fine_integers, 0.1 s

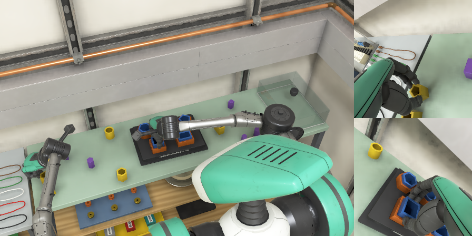R 588 82 879, 8 -1 -100, 100 -6 8, 33, tips 15 22 124, 23 70 125, 6 70 125, -10 43 56, -22 42 50. L 596 479 860, 0 0 -100, -64 -77 0, 20, tips 15 -28 124, 24 -63 126, 7 -63 126, -10 -40 60, -21 -40 54. Base. Camera -303 346 1975, 64 -24 -73, -36 -93 0
58759,8169,87950,22425,21177,778,3349,1525,2185,12419,2344,7039,12533,592,7029,12534,-1002,4275,5560,-2177,4166,5048,59624,47898,85976,-29507,10677,-23,2013,1535,-2779,12427,2376,-6317,12552,650,-6266,12572,-1002,-4011,6029,-2133,-3984,5404,0,0,0

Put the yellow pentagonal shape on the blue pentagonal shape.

58782,8182,88007,22425,21178,775,3296,1525,2085,12419,2344,7139,12533,592,7129,12534,-1035,4219,5582,-2124,4126,5072,59617,47814,86324,-29516,10686,-20,529,1822,-5588,11421,2112,-4818,12050,584,-4768,11940,-1002,-4111,5729,-2133,-4084,5204,1,1,-1
